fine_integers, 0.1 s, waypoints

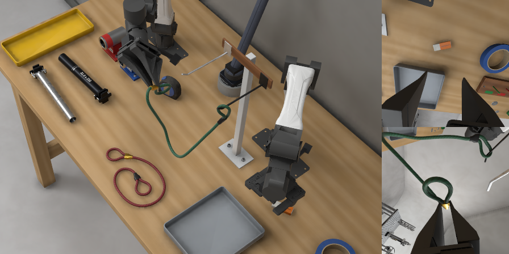R 393 99 360, 50 86 -10, -58 42 69, 18. L 232 466 139, 2 4 -100, -3 100 4, 75. Camera 1035 1000 1597, -40 -47 -79, -78 62 3
39284,9870,36025,-2540,18480,13250,1824,23187,46560,13881,-514,31205,607,7500

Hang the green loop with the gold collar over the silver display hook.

40331,10695,38359,-1269,15762,12721,1337,23194,46556,13886,-508,31204,608,7500
